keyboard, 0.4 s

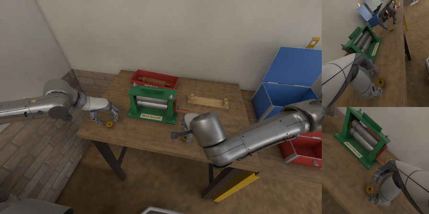R 109 527 325, 1 100 0, -1 0 100, 43, tips 14 21 134, 26 80 136, 7 81 135, -11 44 71. L -245 528 396, 0 100 0, -89 0 -45, 44, tips 14 -21 134, 25 -80 136, 7 -81 135, -11 -82 132. Base. Head 9 47. Camera 571, 0 74 67, 100 0 0

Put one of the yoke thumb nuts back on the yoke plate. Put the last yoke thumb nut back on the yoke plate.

R> f23 x3 thumb 0 2 0 index 0 -2 0 middle 0 -2 0 L> f23 x3 thumb 0 -3 0 index 0 2 0 middle 0 2 0 ring 0 2 0
